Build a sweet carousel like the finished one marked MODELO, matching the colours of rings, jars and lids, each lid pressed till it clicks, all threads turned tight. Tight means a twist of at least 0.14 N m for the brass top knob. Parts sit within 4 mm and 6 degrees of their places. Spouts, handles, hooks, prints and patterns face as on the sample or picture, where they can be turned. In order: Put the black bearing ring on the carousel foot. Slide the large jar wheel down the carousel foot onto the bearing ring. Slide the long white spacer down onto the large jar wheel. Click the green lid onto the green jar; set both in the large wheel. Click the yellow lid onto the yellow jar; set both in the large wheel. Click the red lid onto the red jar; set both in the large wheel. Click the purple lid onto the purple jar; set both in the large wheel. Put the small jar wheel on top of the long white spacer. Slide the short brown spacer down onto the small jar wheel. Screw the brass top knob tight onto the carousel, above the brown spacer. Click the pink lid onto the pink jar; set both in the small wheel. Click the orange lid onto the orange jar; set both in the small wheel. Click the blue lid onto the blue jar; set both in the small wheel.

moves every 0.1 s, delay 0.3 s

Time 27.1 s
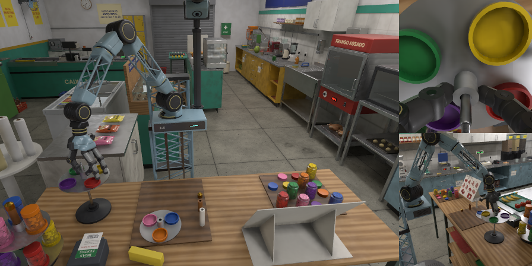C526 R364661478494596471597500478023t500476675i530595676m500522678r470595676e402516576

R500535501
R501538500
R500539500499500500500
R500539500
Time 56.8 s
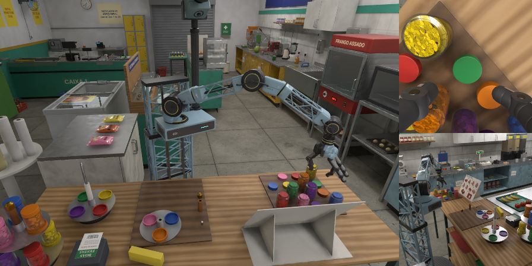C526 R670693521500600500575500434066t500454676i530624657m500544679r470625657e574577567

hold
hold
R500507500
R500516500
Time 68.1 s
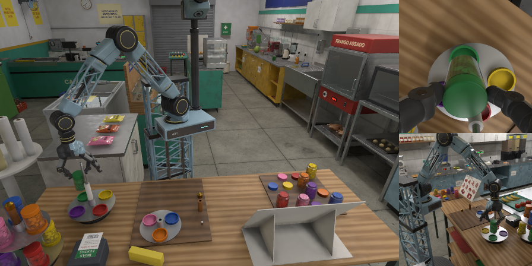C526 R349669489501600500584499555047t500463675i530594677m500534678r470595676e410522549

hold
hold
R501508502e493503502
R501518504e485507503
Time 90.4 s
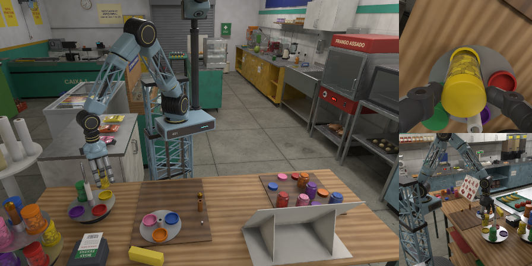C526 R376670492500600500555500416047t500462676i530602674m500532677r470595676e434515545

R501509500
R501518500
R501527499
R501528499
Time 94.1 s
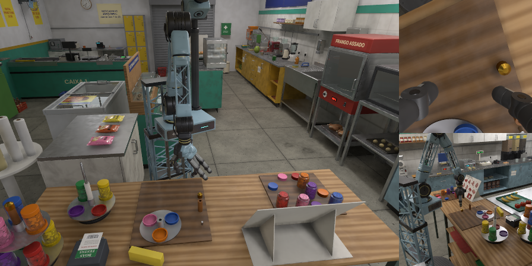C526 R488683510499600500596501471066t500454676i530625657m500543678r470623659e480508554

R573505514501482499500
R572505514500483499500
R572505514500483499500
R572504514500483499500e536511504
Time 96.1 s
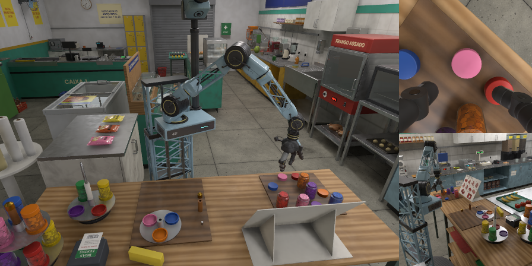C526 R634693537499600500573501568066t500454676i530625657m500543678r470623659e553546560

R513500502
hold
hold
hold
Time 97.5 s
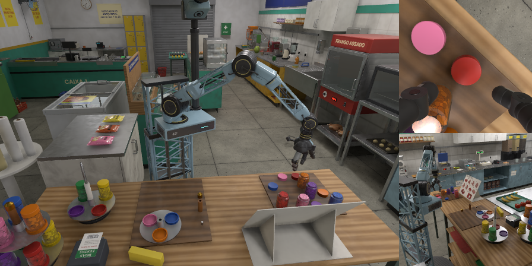C526 R647694539500600500573500568066t500454676i530625657m500543678r470623659e559553561

R499529500
R500536500
R500536500
R500527500
R500517500
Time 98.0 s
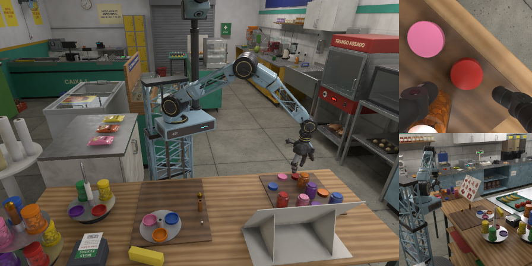C526 R647702539499600500573501568066t500454676i530625657m500543678r470623659e562559560

R499510500
hold
hold
hold
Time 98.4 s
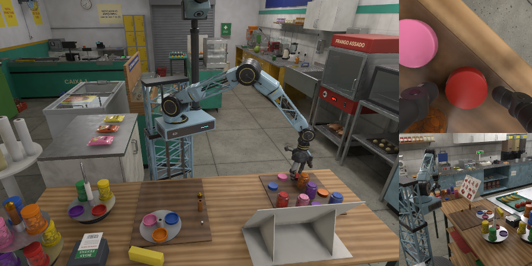C526 R647712539499600500573501568066t500454676i530625657m500543678r470623659e565564559

hold
hold
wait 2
R500499501
hold
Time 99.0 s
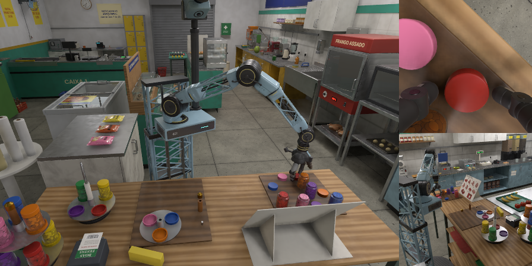C526 R647713539500600500573500568066t500454676i530625657m500543678r470623659e565564559

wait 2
Rt500502500m500499501r500502498
R500500500t500505500m500495501
Rm500495500
Rt500505500m500495500
R500500499t500505500m500494500
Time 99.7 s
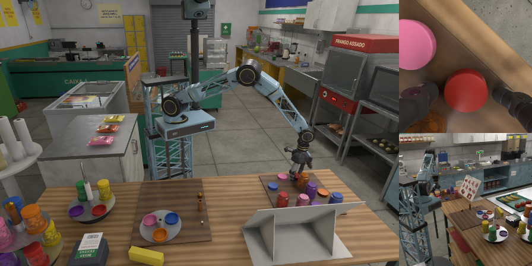C526 R647713540500600500573501568065t500455676i530625657m500543678r470622659e565564559

Rt500505500m500495500
Rt500506500m500495500
R500499500t500504499m500494499
R500492500t500512497i500495505m500480495r500499500
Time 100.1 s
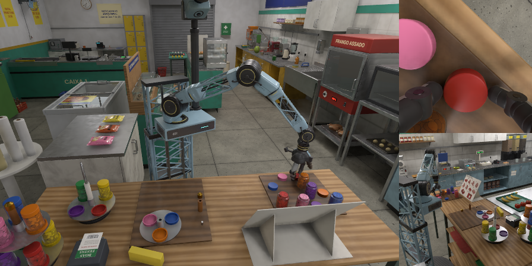C526 R647713539500600500573501568052t500461676i530625657m500536678r470622660e565564559

R498482499t500520494i500493506m500467489r500496503
R490470494t500523493i500493506m500464487r500493506
R479464488t500524492i500492506m500463486r500494505
R464463478t500524493i500492506r500495503
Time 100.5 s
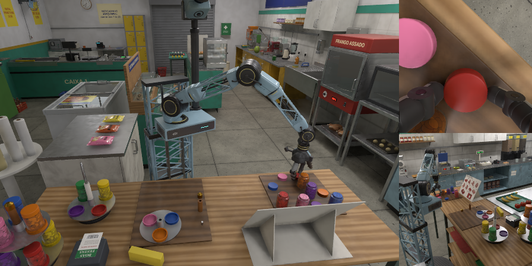C526 R647711539500600500573500568049t500463676i530623659m500535678r470620661e565564559

R454465469i500492506r500495503
R452470457i500492505r500497502
R458474448i500492505e467477478
R465480440i500493504r500503498e473488475
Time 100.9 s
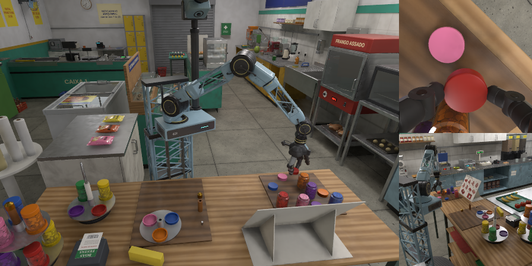C526 R634696532500600499573500568047t500464675i530612667m500535678r470607671e553548556

R472484436i500492504
R474486433
R475487433i500494503
R477487440500500500500i500494503
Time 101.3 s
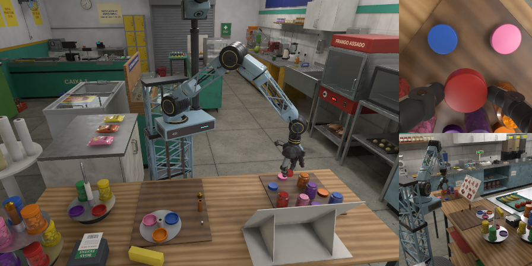C526 R621687512500600500573500568047t500464675i530605672m500535678r470605672e543542549

R479489449
R484491463
R489494475
R494497489
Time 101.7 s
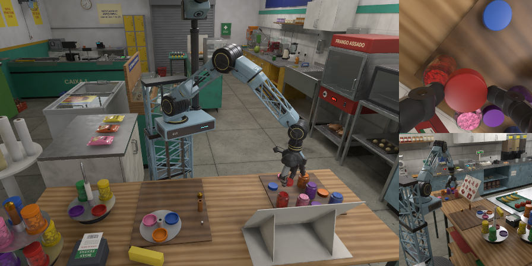C526 R610682485500600500573500569047t500464675i530596676m500535678r470604673e532543535

R498499496
hold
hold
hold
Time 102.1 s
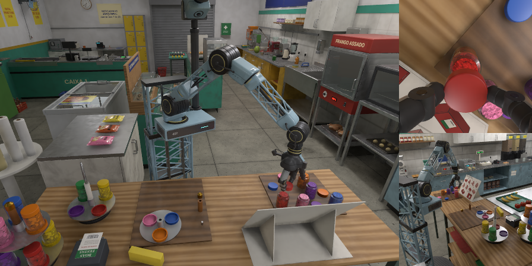C526 R607680478500600500573500568047t500464675i530595676m500535678r470604673e530543532

R498506502
R496513503
R496522504
R497526503
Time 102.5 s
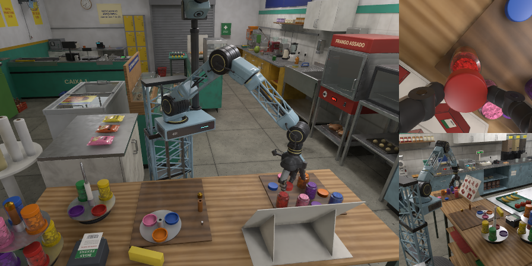C526 R607680478500600500573500568047t500464675i530595676m500535678r470604673e530543532

R498524502
R499519501
R500515500
R499515500
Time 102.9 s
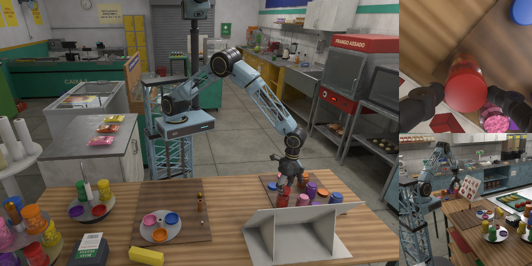C526 R605690480500600500573500568047t500464675i530595676m500535678r470604673e532547530

R500514500
R500514500
R500513501
hold
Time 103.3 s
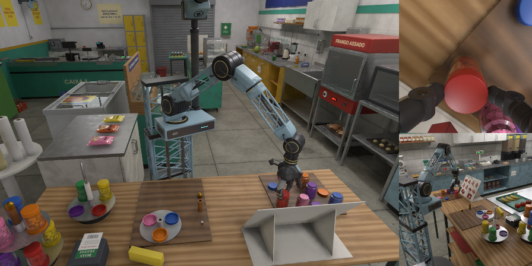C526 R605695479500600500573500568047t500464675i530595676m500534677r470604673e534550529

R499510500
Rm500466489
hold
R499506500t500521494m500469491
R499498500t500519495m500472492
R496488500t500518496m500474493
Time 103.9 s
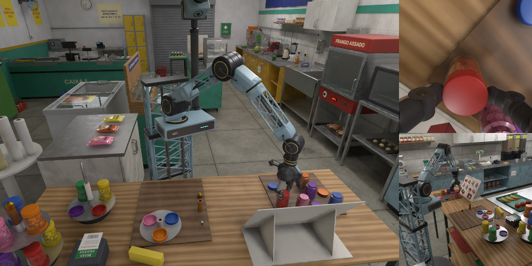C526 R606696479500600500573500569046t500464675i530595676m500533676r470604673e534550529

R491478500t500517496m500475493
R478471499499501500500t500516496m500475493e483475510
R460473498500504500500t500514497i500499500m500478494e475469510
R445477496500507500500
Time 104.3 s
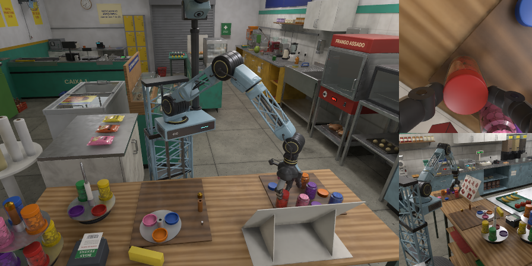C526 R604692479500600500573500568047t500463676i530595676m500534677r470604673e532547530

R436480495500511500500
R431484496501517501500
R430487496501522501500
R431489496501525501500
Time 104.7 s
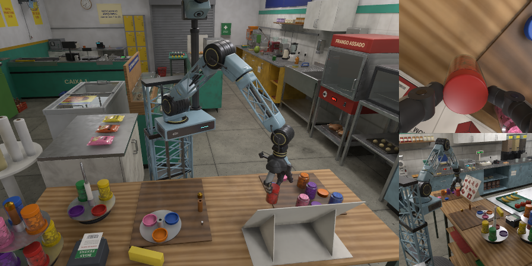C526 R588683478500600499577500563048t500463676i530594676m500534678r470604673e524538533

R430489496500528501500
R430490496500530500500
R430492495500531501500
R430493495501531501500
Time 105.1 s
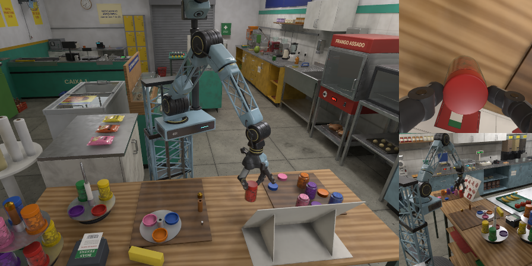C526 R560678477500600500593500537048t500463676i530594676m500534678r470604673e509526537

R430493495501530501500
R430493495500530500500e479488509
R430493495500530501500
R430495496500531501500
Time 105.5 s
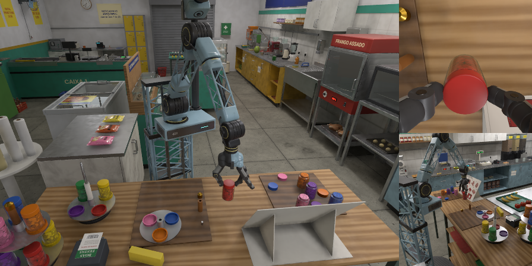C526 R528675475500600500599500489048t500463676i530594676m500534678r470604673e495517542

R430495495500531501500
R429496495500530501500
R430496494500530501500
R430497495501530501500
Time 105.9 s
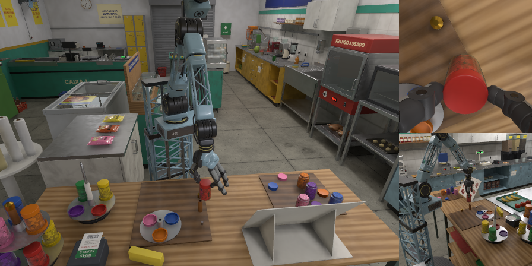C526 R499673474500600499585499448048t500463676i530594676m500534678r470605673e486513545

R430497495501530500500
R429497495500530500500
R429497495500530501500
R430497495500531501500
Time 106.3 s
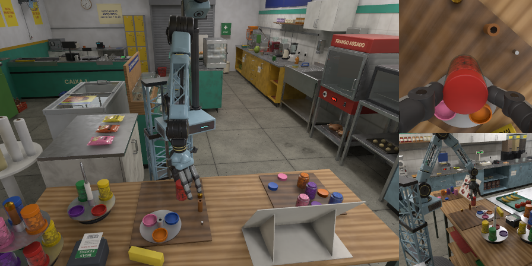C526 R474672472500600500560500420048t500463676i530594676m500534678r470605673e480512544

R430497494500531501500
R429497494500530501500
R430497494500529501500e485510483
R431498495500527501500e484512482
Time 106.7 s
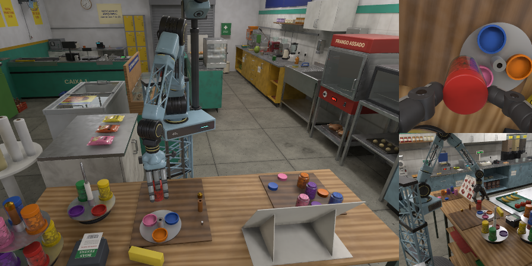C526 R446671470501600500521500402048t500463676i530594676m500534678r470605672e472513541

R431497494500523501500e480512481
R429497494500519501500e475513481
R430497494500514500500e473514481
R434497495499509500500
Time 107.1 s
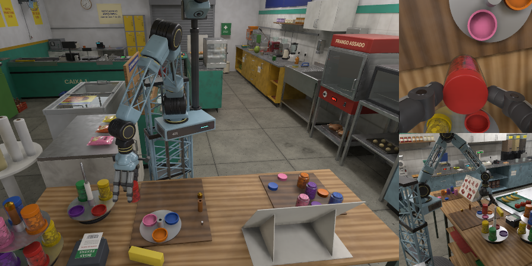C526 R414670468500600500478500402048t500463676i530594676m500534678r470605672e462518533

R442497495499505501500
R453497496
R468498497
R482498498
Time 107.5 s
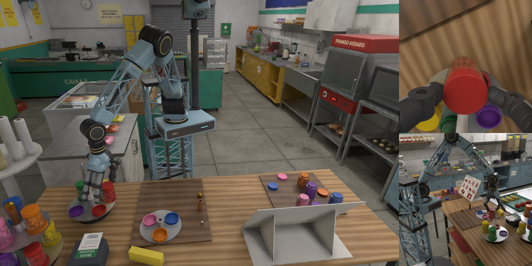C526 R387669466500600500463500407048t500463676i530594676m500534678r470605672e450524526

R492499500
hold
R501499500
hold
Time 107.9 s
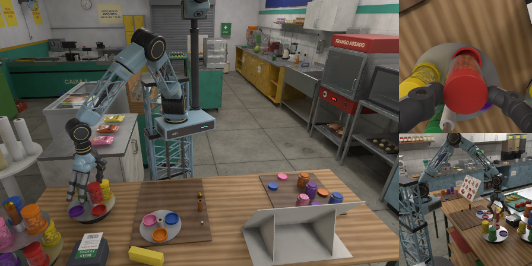C526 R377668465500600500463500407048t500463676i530594676m500534678r470605672e446526524

hold
hold
hold
hold
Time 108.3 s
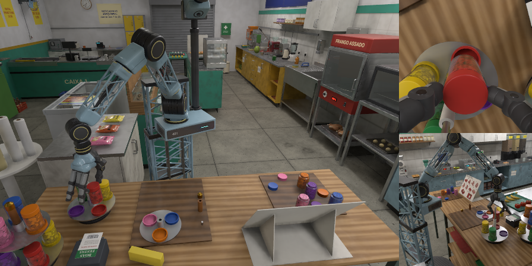C526 R378668465499600500463500407048t500463676i530594676m500534678r470605672e446526524

hold
R499509499
R499519498
R499529498
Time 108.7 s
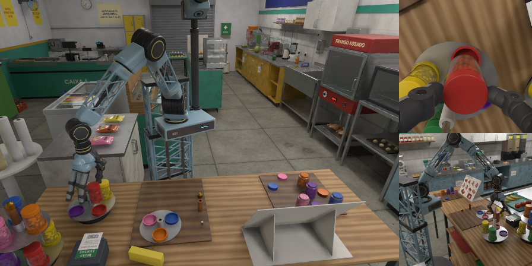C526 R378668465499600500463499407048t500463676i530594676m500534678r470605672e446526524

R500530498
R500525500
R500517501
R500512500
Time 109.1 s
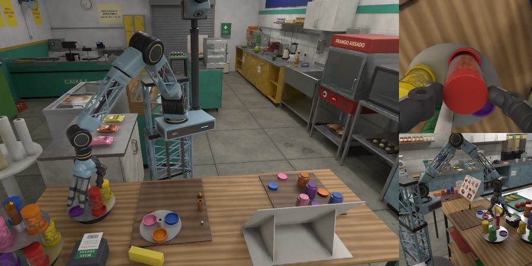C526 R377678464499600500463500407048t500463676i530594676m500534678r470605672e443531519

R500510500
R500506500
hold
hold
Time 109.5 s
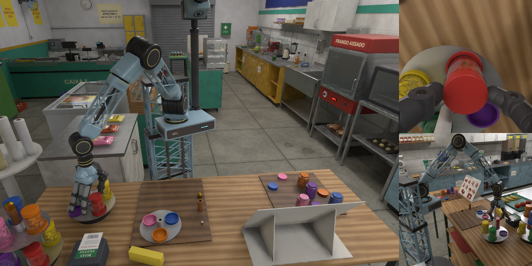C526 R377684464499600500463500407048t500463676i530594676m500534678r470605672e442533517

hold
Rt500510498m500483496r500502499
Rt500503499m500494499r500501500
R500499500t500499500m500501500
R500497500
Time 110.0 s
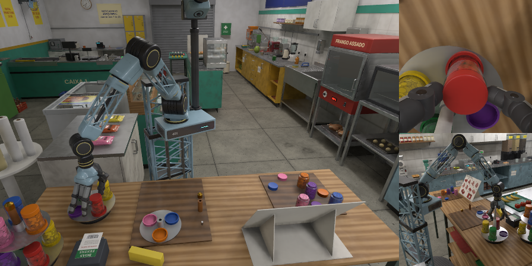C526 R377685464499600500463499407048t500463676i530594676m500534677r470606672e441534516

R500491500m500501500
R502485500t500499500
R512482501t500497500i500502499m500502500r500502499
R526484503t500493500i500511494m500506500r500508495
R545490505t500493500i500517491m500507500r500512492e529485512
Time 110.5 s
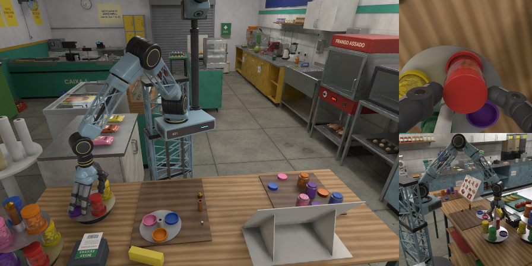C526 R377682464499600500463499407052t500461676i530594676m500536678r470605672e442532518

R560495507501498499500i500517491m500506500r500509494e535484513
R569499507501496499500i500519488r500512490
R572501507500493499500i500514490r500510492
R573504508500490499500i500510492r500509492
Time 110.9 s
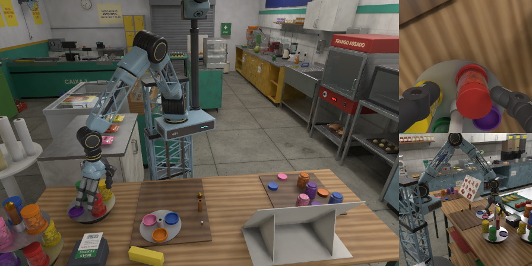C526 R390677465500600499463499407062t500456676i530606670m500541678r470612667e448528521

R573504508500488499500i500505495r500509492
R573504508500487498500r500505496
R573504508500486498500i500502498r500505496
R572503509500485498500i500505496
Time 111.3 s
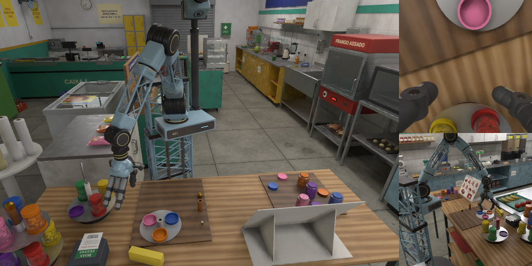C526 R419678468500600499474499403066t500454676i530622659m500543678r470620661e462521528

R573503509500485498500i500505496r500501499
R573503510501486498500e527496512
R572502510501486498500e528497512
R573501511500485498500e526497511
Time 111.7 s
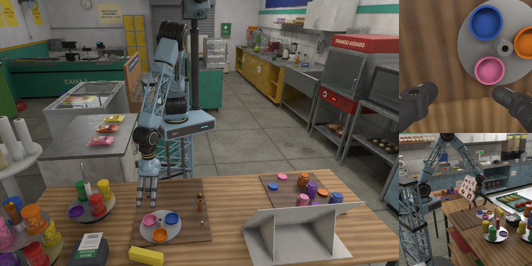C526 R452680472503600499496499400066t500454676i530624658m500543678r470624658e475517535

R573501511500485498500r500502498e524498511
R572501512500486498500e524499510
R572501512501486498500e524501509
R573499511501485498500e524502508
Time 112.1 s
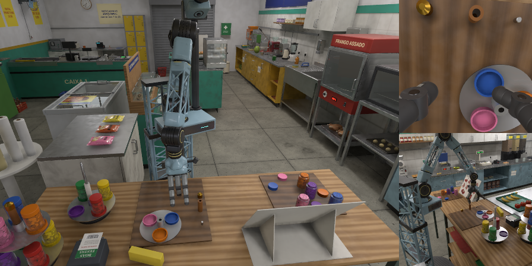C526 R478680475504600500514500401066t500454676i530623658m500543678r470623658e483516539

R572500511501485498500e525504507
R573501510501486497500e526506505
R573501508501486497500e526507503
R573501506501486498500
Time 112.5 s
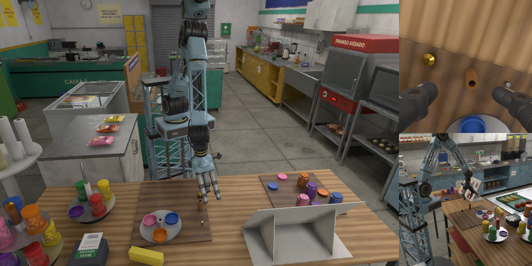C526 R511681480506600503536500407066t500454676i530623658m500543678r470623659e497517544

R572502505500486498500
R573502503500488498500
R573502502500490498500
R573503500500492499500
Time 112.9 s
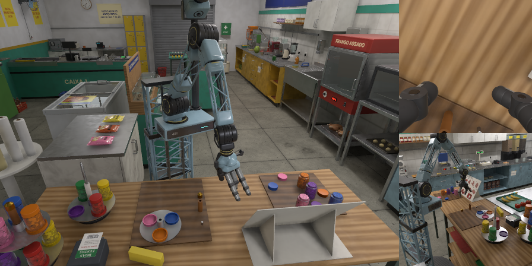C526 R537681482507600505552501415066t500454676i530623658m500543678r470623659e506520544

R573504499500495499500
R573504499
R573504498500499499500
R573504497
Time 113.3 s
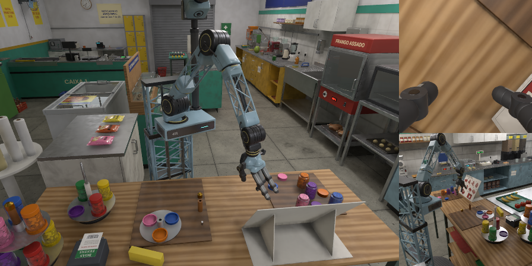C526 R567682483507600506563500422066t500454676i530623658m500543678r470623659e519526544

R573504496e538532501
R573504495e538535501
R573505495e537539500
R572505494
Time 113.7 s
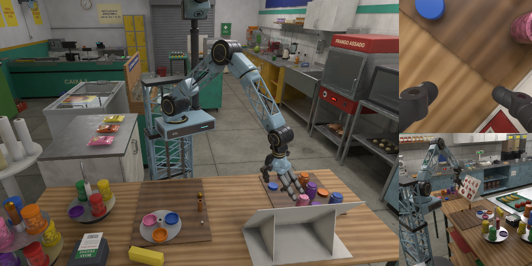C526 R600684482507600507564501423066t500454676i530623658m500543678r470623659e538541544

R571506493
R565505493
R557504494
R542503495
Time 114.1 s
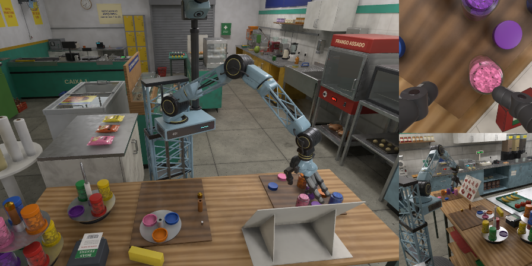C526 R630686480507600507564501424066t500454676i530623658m500543678r470623659e553558543

R527502496
R512501497
hold
R500499499
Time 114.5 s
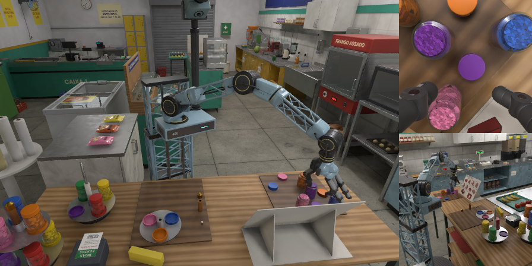C526 R648687478507600507565501424066t500454676i530623658m500543678r470623659e560572542

hold
hold
R499506500
R499514500
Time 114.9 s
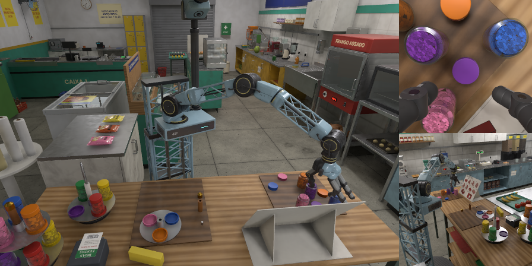C526 R650687478508599506564500424066t500454676i530623658m500543678r470623659e561575541

R500526500
R500535500
R500540501
R500539500
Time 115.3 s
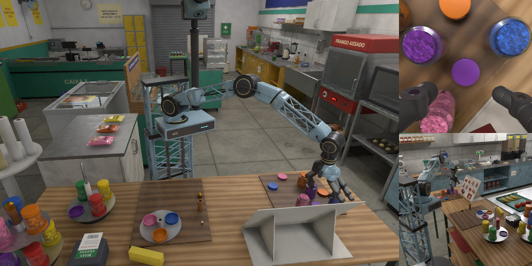C526 R650693477508599506564500424066t500454676i530623658m500543678r470623659e562578540

R500532500
R500524500
R500514501
R499509501
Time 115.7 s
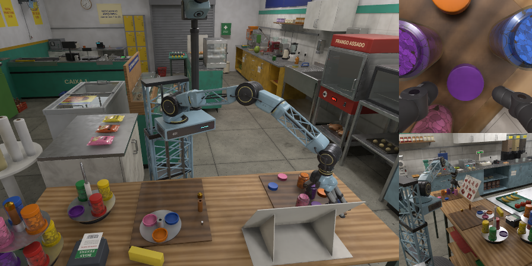C526 R650708477507599507564500424066t500454676i530623658m500543678r470623659e564587538

hold
hold
hold
hold
